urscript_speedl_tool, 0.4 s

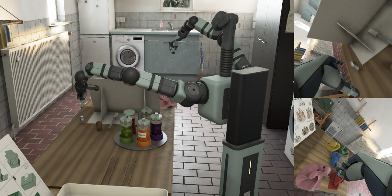R 174 345 2016, 0 100 0, -89 0 45, 0, tips 13 35 104, 20 42 105, 5 42 106, -8 35 51. L -359 566 1613, -13 99 -3, 15 -1 -99, 55, tips 12 7 104, 12 -86 105, 5 -36 62, -8 -34 55. Base. Camera 720, 0 31 95, 100 0 0

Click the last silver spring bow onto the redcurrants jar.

speedl(in_tool([-0.001, 0.001, 0.000, 0.00, 0.00, 0.00]), a=5) # right
rq_move(255) # right
set_thumb([0.000, 0.000, 0.000]) # right
set_index([0.000, 0.000, 0.000]) # right
set_middle([0.000, 0.000, 0.000]) # right
set_ring([0.000, 0.000, 0.000]) # right
speedl(in_tool([-0.011, -0.145, 0.131, -0.04, -0.21, -0.23]), a=5) # left
rq_move(80) # left
set_thumb([0.000, 0.000, 0.000]) # left
set_index([0.000, 0.000, 0.000]) # left
set_middle([0.000, 0.000, 0.000]) # left
set_ring([0.000, 0.000, 0.000]) # left
set_base([0.000, 0.000, 0.000])
